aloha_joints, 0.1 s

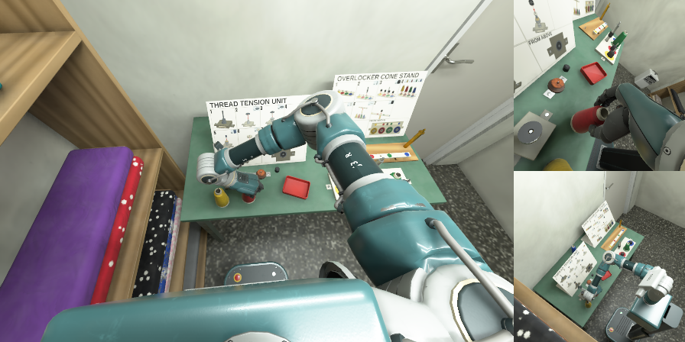R joints 77 4 -120 89 -102 97 3, 413 1 108, 1 0 -100, -1 -100 0, 35, tips 15 21 124, 24 71 126, 7 71 126, -10 40 63, -21 39 57. Torso joints 833. Base. Head -5 60. Camera 121 -6 757, 49 -4 -87, -9 -100 0
[1.350, 0.063, -2.095, 1.559, -1.787, 1.687, 0.060, 0.37, 0.015, 0.021, 0.124, 0.024, 0.071, 0.126, 0.007, 0.071, 0.126, -0.010, 0.040, 0.063, -0.021, 0.039, 0.057, 0.833, 0.000, 0.000, 0.000, -0.087, 1.049]

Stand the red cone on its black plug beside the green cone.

[1.421, 0.179, -2.093, 1.704, -1.781, 1.700, 0.067, 0.21, 0.016, 0.031, 0.123, 0.024, 0.065, 0.125, 0.006, 0.067, 0.125, -0.010, 0.040, 0.061, -0.020, 0.040, 0.054, 0.833, 0.000, 0.000, 0.000, -0.086, 1.047]
